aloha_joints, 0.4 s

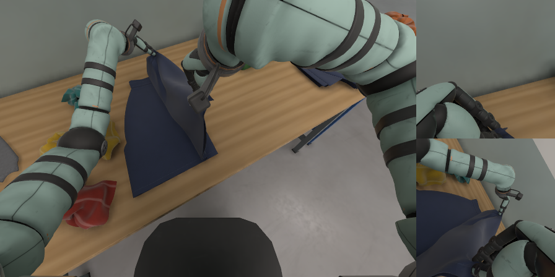R joints 96 38 -47 124 110 -125 99, 419 10 246, 11 -13 -99, 76 65 0, 0, tips 14 35 103, 19 45 106, 5 42 105. L joints 63 23 2 66 45 -75 74, 764 214 125, 34 -57 -75, -86 -51 0, 0, tips 12 -25 105, 18 -38 104, 3 -38 105. Torso joints 180. Base. Head 0 48. Camera 177 1 479, 50 0 -87, 0 -100 0
[1.106, 0.400, 0.033, 1.153, 0.783, -1.306, 1.290, 0.00, 0.012, -0.025, 0.105, 0.018, -0.038, 0.104, 0.003, -0.038, 0.105, 1.678, 0.659, -0.825, 2.168, 1.922, -2.186, 1.725, 0.00, 0.014, 0.035, 0.103, 0.019, 0.045, 0.106, 0.005, 0.042, 0.105, 0.180, 0.000, 0.000, 0.000, -0.001, 0.839]

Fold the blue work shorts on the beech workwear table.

[1.178, 0.374, 0.020, 1.087, 0.757, -1.291, 1.313, 0.00, 0.016, -0.055, 0.092, 0.014, -0.021, 0.095, 0.005, -0.029, 0.100, 1.675, 0.729, -0.770, 2.149, 1.974, -2.216, 1.656, 0.00, 0.016, 0.058, 0.092, 0.016, 0.027, 0.097, 0.004, 0.033, 0.100, 0.178, 0.000, 0.000, 0.000, -0.002, 0.839]
